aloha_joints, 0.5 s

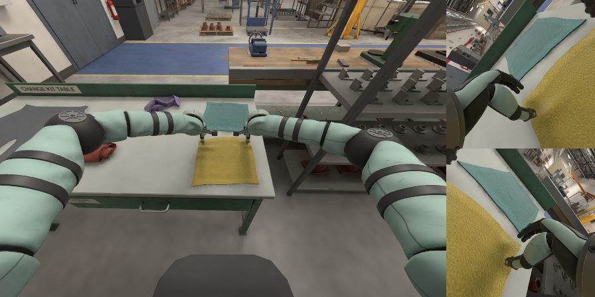R joints 80 38 -81 75 64 -65 88, 645 -111 248, 3 0 -100, 100 0 3, 47, tips 13 10 105, 17 69 105, 4 70 105. L joints 90 36 -96 73 69 -57 93, 645 94 248, 3 0 -100, -100 0 -3, 47, tips 13 -10 105, 17 -70 105, 4 -69 105. Torso joints 244. Base. Head 0 42. Camera 143 0 751, 65 0 -76, 0 -100 0
[1.563, 0.632, -1.678, 1.283, 1.199, -0.998, 1.629, 0.59, 0.013, -0.010, 0.105, 0.017, -0.070, 0.105, 0.004, -0.069, 0.105, 1.398, 0.666, -1.414, 1.305, 1.123, -1.139, 1.528, 0.58, 0.013, 0.010, 0.105, 0.017, 0.069, 0.105, 0.004, 0.070, 0.105, 0.244, 0.000, 0.000, 0.000, 0.001, 0.731]

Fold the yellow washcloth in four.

[1.549, 0.623, -1.680, 1.278, 1.180, -0.993, 1.641, 0.59, 0.013, -0.009, 0.105, 0.017, -0.070, 0.105, 0.004, -0.069, 0.105, 1.386, 0.658, -1.417, 1.298, 1.106, -1.130, 1.533, 0.60, 0.013, 0.009, 0.104, 0.017, 0.070, 0.105, 0.004, 0.070, 0.105, 0.244, 0.000, 0.000, 0.000, -0.002, 0.731]
